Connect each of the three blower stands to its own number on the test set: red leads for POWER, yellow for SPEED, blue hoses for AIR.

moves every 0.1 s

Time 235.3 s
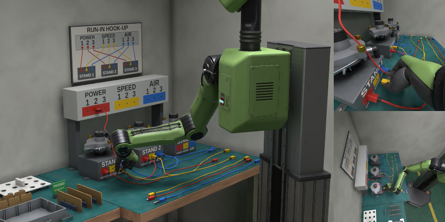C512 R450671762457584533567505574001t515536624i516559626m507545562r490543555e525621741

R500499501m500500501
R499499501
R497500502
R496500503
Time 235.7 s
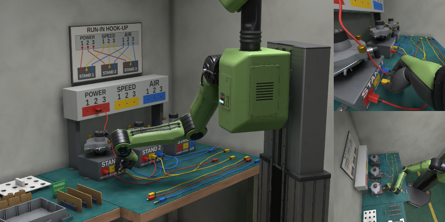C512 R450671763457584533567505574001t515536624i516559626m507545563r490543555e524621741

R496500503
R496499503
hold
Rt502517494i503483494
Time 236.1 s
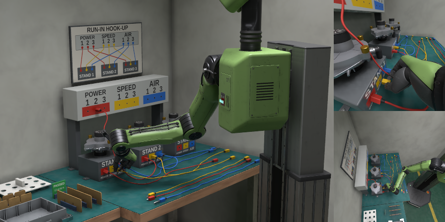C512 R449671764457584533567505574001t515536624i516559626m507545563r490543555e523621740

Rt502520493i503481492
Rt503522492i504478491
R498500501t504528488i506472487
R495500503500500501500t506537480i508463479
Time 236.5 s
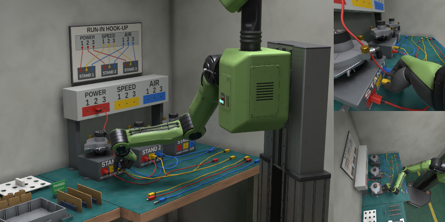C512 R449671764457584533567505574000t515537624i516559626m507545563r490543555e523621740

R492500506t506538479i508462477
R491500506
R491500505
R491500505
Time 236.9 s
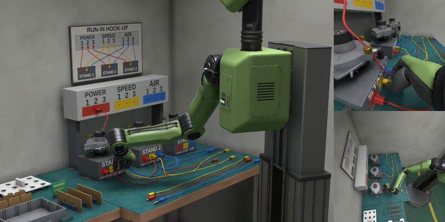C512 R447671765457584533568505574000t512539623i516560626m507545563r490543555e522621740

R490501506
R490500506500499501500
R491500506
R491501506
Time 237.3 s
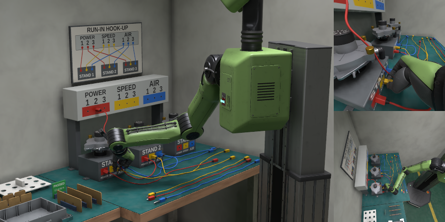C512 R446671765458584533568505573000t509540623i515561626m507545563r490543555e521621739

R491502506500499502500
R491502506
R492501506
R494501505
